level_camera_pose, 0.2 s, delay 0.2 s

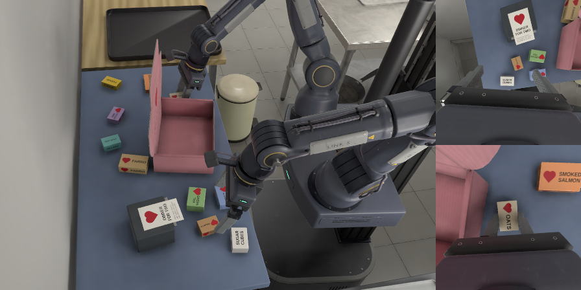R -57 900 1025, -30 95 -10, -32 0 95, 39. L 61 753 504, -34 94 1, 2 0 100, 110. Base. Camera 926, 5 74 67, 100 -7 0
R486725506470595490468500595039 L515688376466594501502500600110 B500500500

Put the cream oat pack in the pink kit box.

R490709503470595490468500595037
